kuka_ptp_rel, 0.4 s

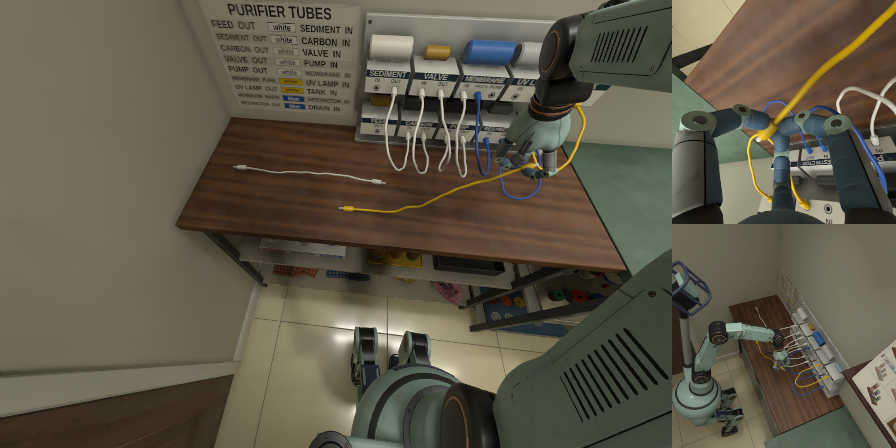R joints 11 8 95 -17 61 -29, 457 -159 176, 5 -30 -95, 91 42 -8, 7, tips 0 -25 131, 5 -1 132, -5 0 132. Torso joints 173. Base. Head 6 60. Camera 45 216 566, 49 5 -87, 10 -100 0

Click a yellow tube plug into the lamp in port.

PTP_REL {A1 2.29, A2 3.23, A3 -7.78, A4 3.99, A5 -1.54, A6 -32.80}
GRIP(18.6)
